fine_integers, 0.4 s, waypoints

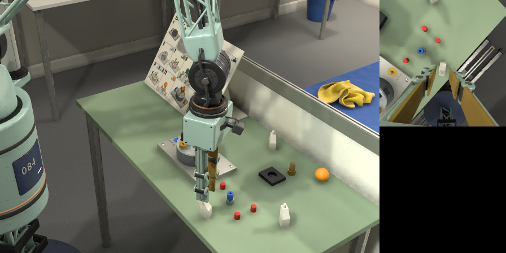R 638 34 858, 0 0 -100, -14 -99 0, 36. Base. Camera 865 -923 1693, -23 80 -55, 96 28 1
63750,3393,85779,31317,-2232,77,3567,0,0,0

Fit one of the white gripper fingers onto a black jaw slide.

63801,3399,80256,31287,-2458,55,3566,6,-4,-4
